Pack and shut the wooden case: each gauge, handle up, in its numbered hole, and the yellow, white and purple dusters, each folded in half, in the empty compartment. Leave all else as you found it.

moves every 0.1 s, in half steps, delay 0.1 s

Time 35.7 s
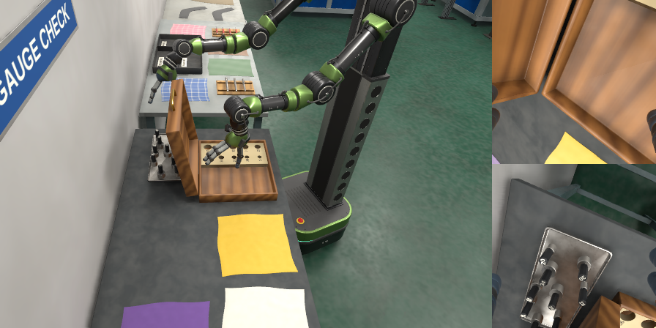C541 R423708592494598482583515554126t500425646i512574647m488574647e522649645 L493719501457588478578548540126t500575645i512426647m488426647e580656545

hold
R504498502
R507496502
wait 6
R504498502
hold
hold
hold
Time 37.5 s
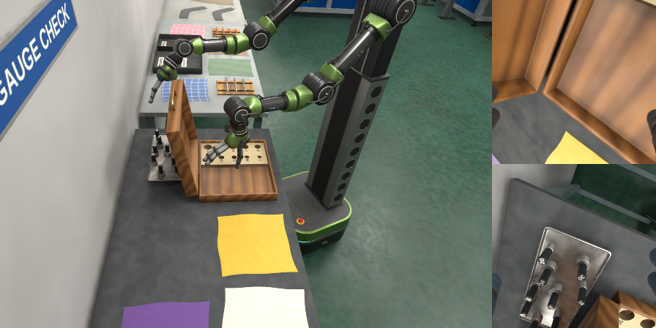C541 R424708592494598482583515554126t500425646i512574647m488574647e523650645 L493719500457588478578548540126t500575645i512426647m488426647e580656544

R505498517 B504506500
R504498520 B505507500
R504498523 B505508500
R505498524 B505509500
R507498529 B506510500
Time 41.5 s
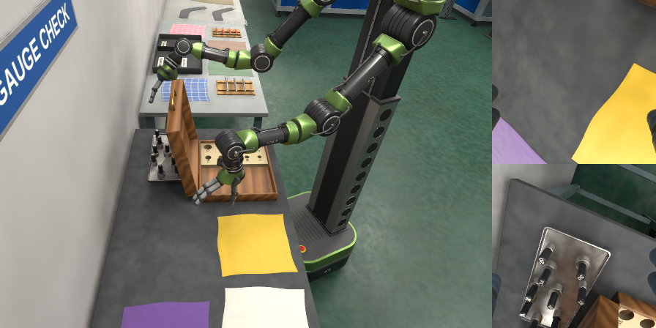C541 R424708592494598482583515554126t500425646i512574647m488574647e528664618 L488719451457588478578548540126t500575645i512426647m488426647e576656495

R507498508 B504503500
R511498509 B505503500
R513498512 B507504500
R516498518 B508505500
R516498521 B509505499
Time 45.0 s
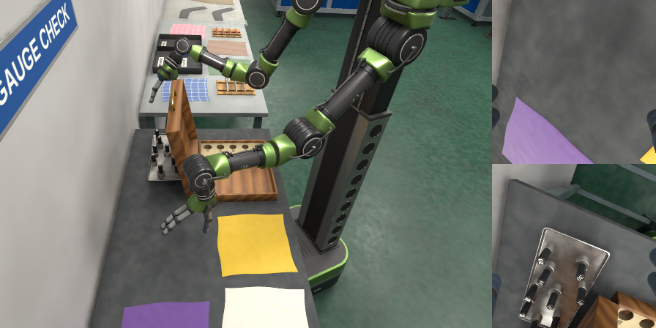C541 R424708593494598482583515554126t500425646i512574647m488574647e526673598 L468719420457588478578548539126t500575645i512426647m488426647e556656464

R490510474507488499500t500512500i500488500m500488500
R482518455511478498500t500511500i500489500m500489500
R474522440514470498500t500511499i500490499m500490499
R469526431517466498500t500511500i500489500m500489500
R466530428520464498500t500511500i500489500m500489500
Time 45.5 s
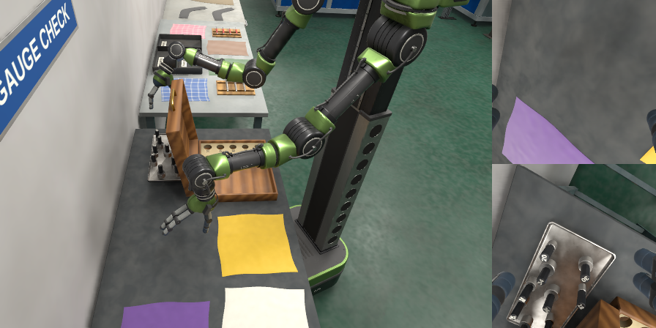C541 R420712584498599489573509568099t500442646i512557647m488557647e520670595 L468719420457588478578548539126t500575645i512426647m488426647e556656464

R469534431520464498500t500512500i500488500m500488500
R471540437517466498500t500511500i500489500m500489500
R481550451510476499500t500511500i500489500m500489500
R487556464506484500500t500512500i500488500m500488500
R493552477501492502500t500512500i500488500m500488500
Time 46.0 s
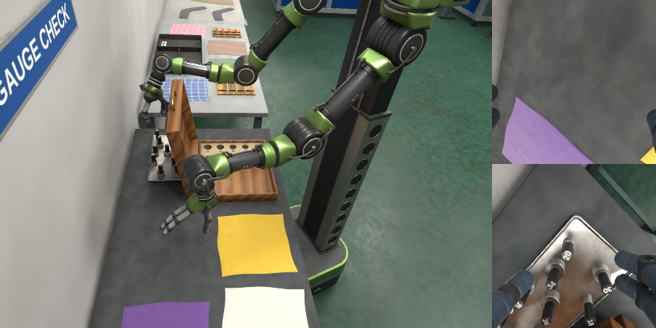C541 R414722571501600500557499582065t500458646i512541647m488541647e511665589 L468719420457588478578548539126t500575645i512426647m488426647e556656464

R497540487t500512500i500488500m500488500
R499524493498498501500t500504500i500497500m500497500
Rt500507498i500494499m500494499
Rt500504500i500496500m500496500
Rt500506499i500495499m500495499
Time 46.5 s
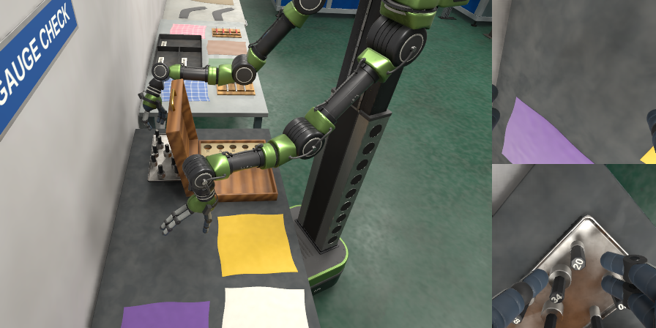C541 R413728570500600500555500583042t500471645i512530646m488530646e509664589 L468719420457588478578548539126t500575645i512426647m488426647e556656464

Rt500514497i500489498m500489498
Rt500503500i500498500m500498500
Rt500508498i500493499m500493499
Rt500494502i500503501m500503501
hold
hold
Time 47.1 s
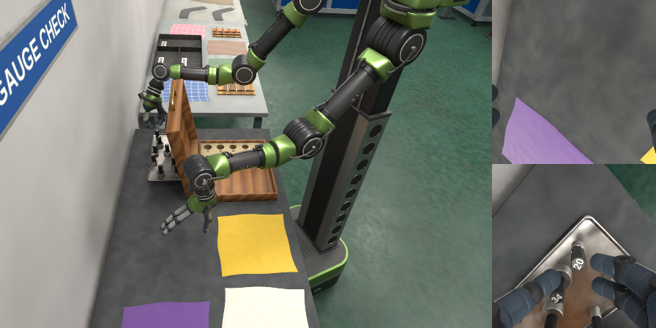C541 R413728570500600500555500583028t500478644i512523646m488523646e510664589 L468719420457588478578548539126t500575645i512426647m488426647e556656464

R502506499
R502514499
R502526499t500499500
R503534500
R503538500
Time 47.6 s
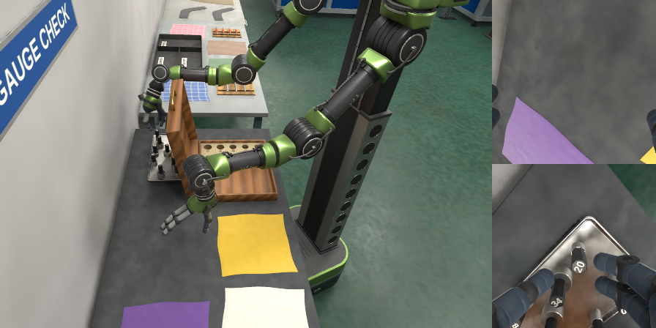C541 R413731569500600500555500583035t500473646i512526646m488526646e509664588 L468719420457588478578548539126t500575645i512426647m488426647e556656464

R503534500
R503526500
R503518500
R503510500
hold
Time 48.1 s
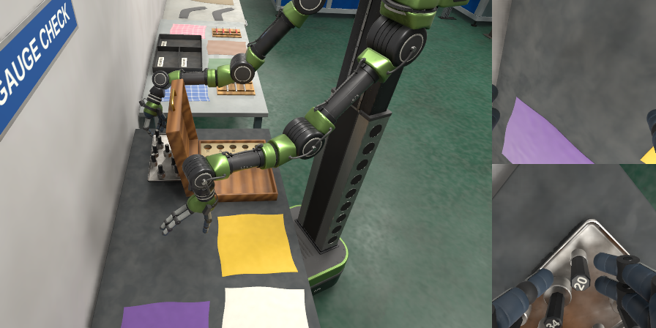C541 R413737569500600500555500583036t500473646i512526646m488526646e508663588 L468719420457588478578548539126t500575645i512426647m488426647e556656464

hold
hold
Rt500504500i500496500m500496500
Rt500505500
Rt500505500i500496500m500496500
Rt500505500i500496500m500496500
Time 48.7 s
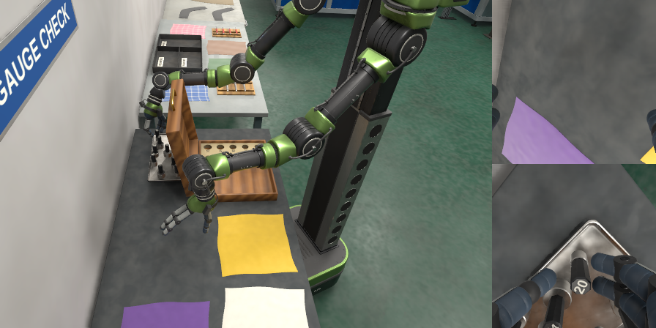C541 R413738569500600500555500583028t500477645i512522646m488522646e508663588 L468719420457588478578548539126t500575645i512426647m488426647e556656464

Rt500505500i500496500m500496500
Rt500505500i500496500m500496500
Rt500505500i500496500m500496500
Rt500505500i500496500m500496500
Rt500505500i500496500m500496500
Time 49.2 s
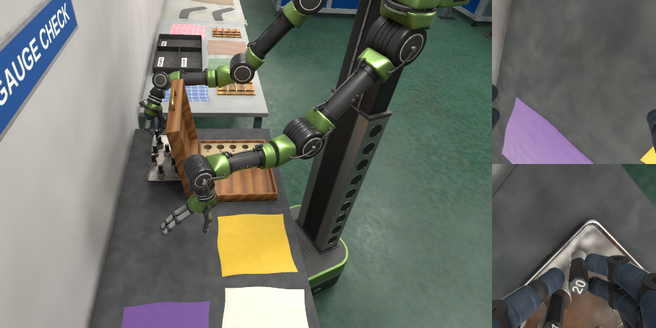C541 R413738569500600500555500583017t500484646i512517646m488518646e508663588 L468719420457588478578548539126t500575645i512426647m488426647e556656464

Rt500505500i500496500m500495500
Rt500505500i500496500m500495500
Rt500503500i500496500m500501500
Rt500501500i500499500m500499500
Rt500507497i500496498m500494498
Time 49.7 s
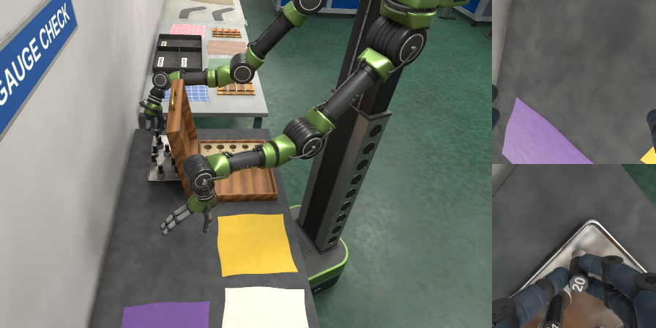C541 R413738569500600500555500583009t500488646i512513647m488515647e508663588 L468719420457588478578548539126t500575645i512426647m488426647e556656464

Rt500512494i500492496m500489496
hold
Ri500492497m500490496
Rt500510496
Ri500491497
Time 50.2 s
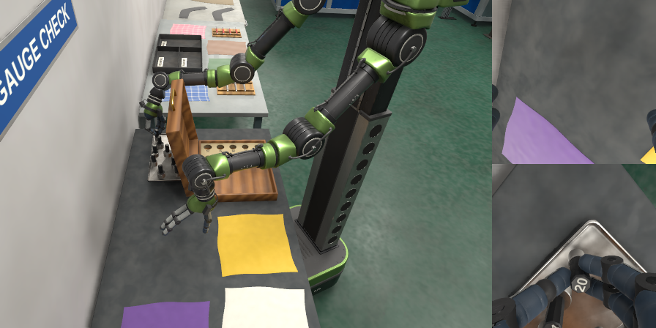C541 R413738569500600500555500583006t500490645i512513646m488514647e508663588 L468719420457588478578548539126t500575645i512426647m488426647e556656464

R504488499
R503468500
R507442505
R513418515500498500500
R528410526500496500500t500511495m500489496
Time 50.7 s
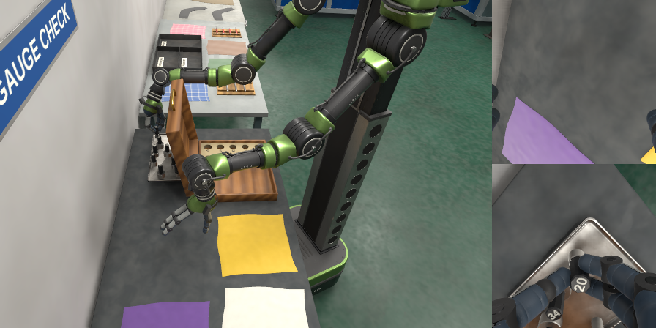C541 R414730570500600500555500584006t500490645i512513646m488514647e510664589 L468719420457588479578548539126t500575645i512426647m488426647e556656464

R544412535500494500500t500512494i500490496m500488495
R563428538502494499500t500514494i500489496m500487495
R581448535502492499500t500514493i500488495
R599468530502492499500m500486494
R610482523499492498500
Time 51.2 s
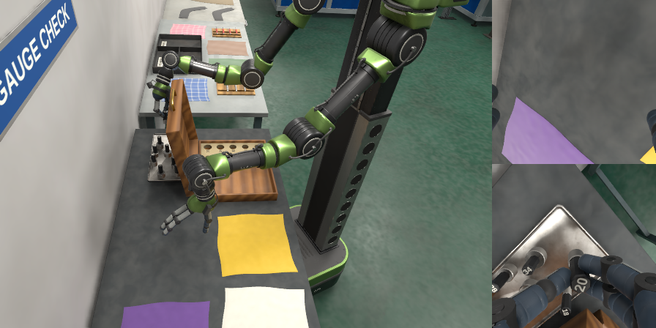C541 R427716578499600500551500586005t500491645i512513646m488513646e522672592 L468719420457588479579548539126t500575645i512426647m488426647e556656464

R616490517499492498500
R619494515500492497500
R619496515502492499500
R620496512502492499500
R616498505500492500500
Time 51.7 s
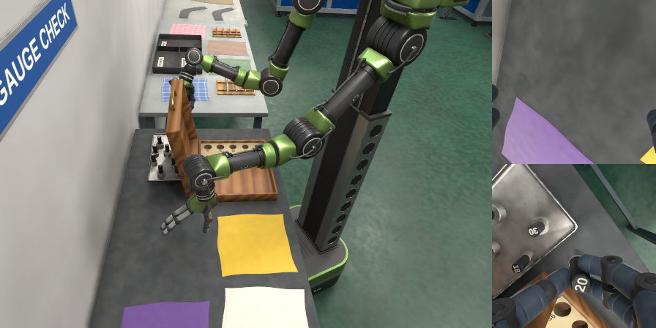C541 R452715581499600500546500589005t500491644i512512646m488513646e544679592 L468719420457588479578548540126t500575645i512426647m488426647e556656464

R612498492499492498500
R607500473500492497500
R601500454500492497500
R599500440
R597500431500494500500
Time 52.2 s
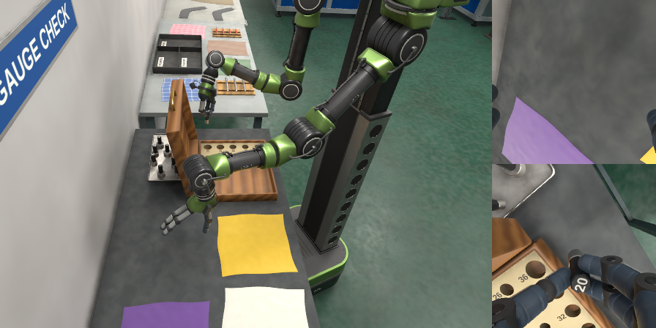C541 R474715575500600500541500591005t500491644i512512646m488513646e565681591 L468719420457588479578548540126t500575645i512426647m488426647e555656464

R594500428500494500500
R594502428500492500500
R593502427499494498500
R593502427499494498500
R591504428497494500500
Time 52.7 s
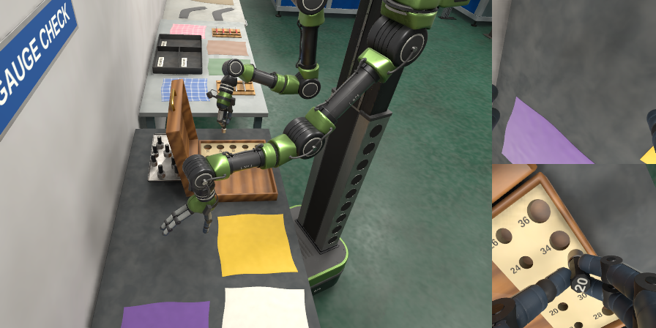C541 R494715559500600501536499593005t500491644i512512646m488513646e582679596 L468719420457588479578548540126t500575645i512426647m488426647e555656464

R591508428497494500500
R585514433497494500500
R576520441499494498500
R561524452
R545526463500496500500t500513494
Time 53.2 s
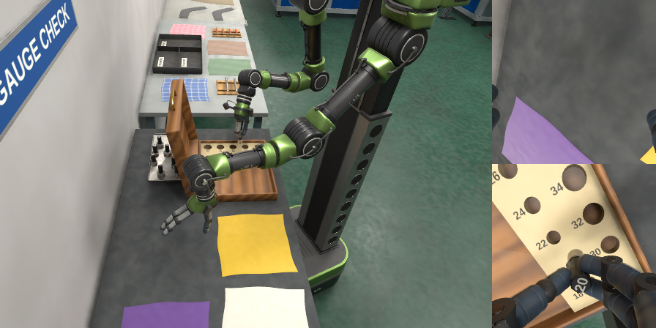C541 R511719546500600501533499595005t500491644i512512646m488513646e589676608 L468719420457588479578548540126t500575645i512426647m488426647e555656464

R527520476
R515512490
R507504496
hold
hold
